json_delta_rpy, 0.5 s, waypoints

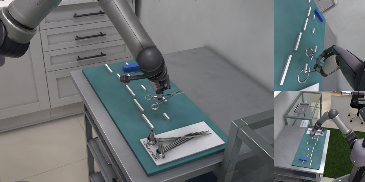R 354 -501 81, 5 -27 -96, 91 40 -7, 0, tips 14 33 89, 16 43 91, 6 38 52, -9 36 47. Base. Camera -393 -914 664, 69 47 -55, 58 -81 3

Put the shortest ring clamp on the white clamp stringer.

{"arm": {"position": {"x": -103.6, "y": -77.1, "z": -1.9}, "rotation": {"roll": 4.5, "pitch": 5.7, "yaw": 3.4}, "thumb": {"thumb_x": 3.0, "thumb_y": 13.7, "thumb_z": -8.2}, "index": {"index_x": 2.7, "index_y": -12.4, "index_z": -9.3}, "middle": {"middle_x": 0.0, "middle_y": 0.0, "middle_z": -0.1}, "ring": {"ring_x": 0.0, "ring_y": 0.0, "ring_z": -0.1}}, "base": {"forward": -0.1, "left": 0.0, "turn_left": 0.0}}
